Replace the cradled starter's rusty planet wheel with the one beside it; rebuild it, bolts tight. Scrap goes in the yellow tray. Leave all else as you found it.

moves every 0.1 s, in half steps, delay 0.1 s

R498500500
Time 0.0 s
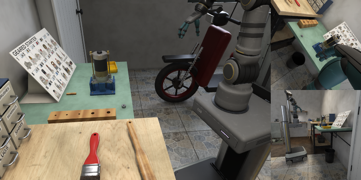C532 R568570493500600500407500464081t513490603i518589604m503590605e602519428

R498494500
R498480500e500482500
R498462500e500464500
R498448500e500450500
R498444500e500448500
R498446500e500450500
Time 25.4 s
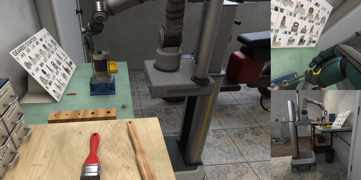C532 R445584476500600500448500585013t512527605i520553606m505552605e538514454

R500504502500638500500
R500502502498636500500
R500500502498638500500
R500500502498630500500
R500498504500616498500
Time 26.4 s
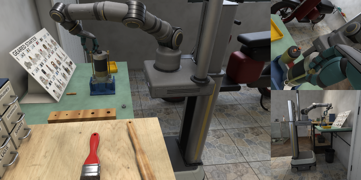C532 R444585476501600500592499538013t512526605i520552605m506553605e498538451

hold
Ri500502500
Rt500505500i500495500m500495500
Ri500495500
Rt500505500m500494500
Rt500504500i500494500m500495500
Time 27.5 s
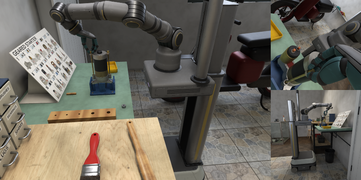C532 R444585476500600500592500538003t513532604i520546605m505547605e498538451

R500498502500428502500e548472474
R502498502500386500500t501515494
R502498502500366500500e600440470
R500498502502362500500
R500498502502362500500e615420514
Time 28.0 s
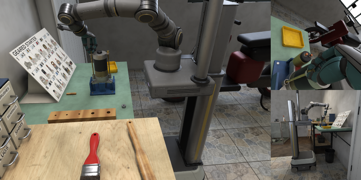C532 R444585475500600499547501588002t513532604i520546605m505547604e510531446

R500496502502362500500
R500496504500362500500
R500496504500364500500e587418613
R498496502500366500500e569432629
R498498502498372500500e553454609
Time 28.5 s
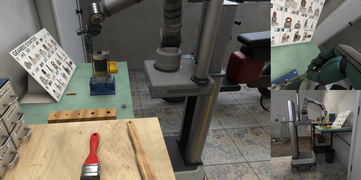C532 R445584476500600500443500582002t513532604i520546605m505547605e534513457

R498498502498384500500e539474579
R498498500500396502500
R498498502502406502500
R498498502502412502500
R498498502502414500500
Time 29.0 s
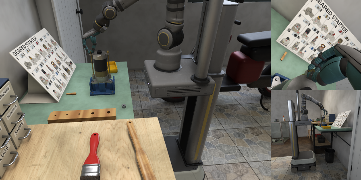C532 R445585476500600500400500510002t513532604i520546605m505547605e542506477

R498498502500412500500
R496498502500404500500
R496498502500394500500
R496498500500382500500
R496498500500372502500
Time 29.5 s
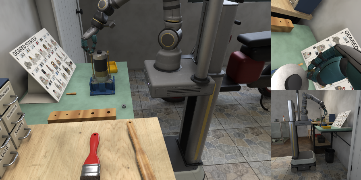C532 R445585476501600500420501439002t513532604i520546605m505547605e536505486

R498498500498364502500t500515494m500494497
R498498500500362500500e395542552
R498498500500360500500
R498496500500362500500
R498496500500362500500
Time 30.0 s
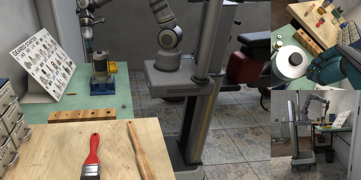C532 R445585476500600500515500401002t512531604i520546605m505546605e514512497

R498498498500364500500t500514495i499495498m500495498
R498498498500400500500t500506498i500498499m500498499
R500498498502448500500t500499500i500501500m500501500
R500496500
Rt500498500i499502500m500503500
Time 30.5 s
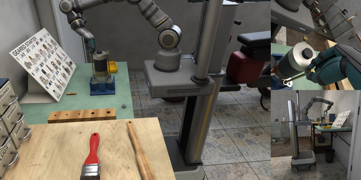C532 R444585476500600499579499439004t513530604i520547605m505547605e498524497

Rt500498500i500502500m500503500
R500498500500500500500t500498500i500503500m500504500
Rt500498500
hold
R500500502
R500500502500504500500i500501500
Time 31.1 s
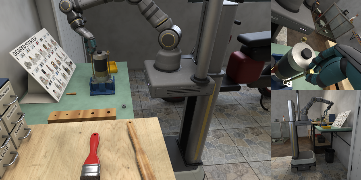C532 R444584475500600500579500439012t512527605i520550605m505551605e498524497

R500500502500538500500m500501500
R500500502500586500500i500502501
R500498502500622500500
R500498502500636500500i500501500
R500498500500638500500m500500501
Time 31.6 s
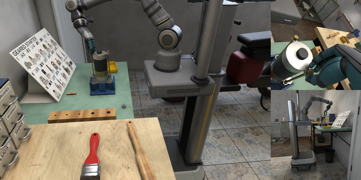C532 R444585476500600500547500412013t512526605i520553606m505552605e505518499

R500500500500638500500
R500500502500638500500
R500500502500636500500
R500500502500628502500
R500500502500620502500
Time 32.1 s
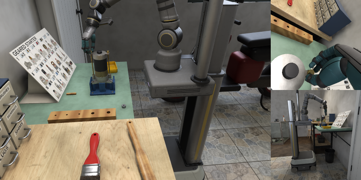C532 R444585476501600500443501418014t512526605i520552605m505552606e528507491

R500498502500610502500
R498498500500598502500e545498461
R496498500500590502500
R496500500500588500500
R498498500498594500500e506510430
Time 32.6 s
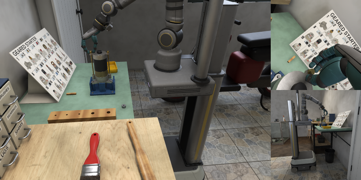C532 R445585476500600500401500489014t512526605i520552605m505552606e541505481

R498496500500598500500
R498498502500608500500e486532387
R498502502500620500500
R498506502500632500500
R498506500500638500500
